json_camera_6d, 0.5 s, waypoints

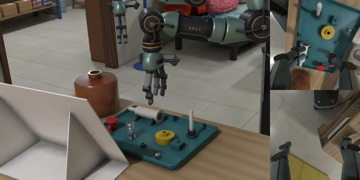R -55 -223 1712, 7 92 38, 8 38 -92, 126, tips 0 -75 146, 12 74 147, -12 74 147. L 62 16 1306, 7 92 38, -42 37 -83, 50, tips 0 34 146, 12 -33 147, -12 -33 147. Base. Camera 645, -7 -92 -38
{"right": {"position": [-0.055, -0.223, 1.712], "rotation": [0.994, -0.098, 0.049, 0.083, 0.376, -0.923], "gripper": 0.126, "thumb": [0.000, -0.075, 0.146], "index": [0.012, 0.074, 0.147], "middle": [-0.012, 0.074, 0.147]}, "left": {"position": [0.062, 0.016, 1.306], "rotation": [0.904, 0.106, -0.414, -0.422, 0.374, -0.826], "gripper": 0.050, "thumb": [0.000, 0.034, 0.146], "index": [0.012, -0.033, 0.147], "middle": [-0.012, -0.033, 0.147]}, "base": [0.000, 0.000, 0.000]}

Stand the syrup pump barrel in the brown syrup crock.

{"right": {"position": [-0.055, -0.223, 1.711], "rotation": [0.994, -0.097, 0.049, 0.083, 0.377, -0.922], "gripper": 0.126, "thumb": [0.000, -0.075, 0.146], "index": [0.012, 0.074, 0.147], "middle": [-0.012, 0.074, 0.147]}, "left": {"position": [0.062, 0.016, 1.306], "rotation": [0.904, 0.107, -0.414, -0.422, 0.375, -0.826], "gripper": 0.050, "thumb": [0.000, 0.035, 0.146], "index": [0.012, -0.033, 0.147], "middle": [-0.012, -0.033, 0.147]}, "base": [-0.032, 0.024, -0.203]}
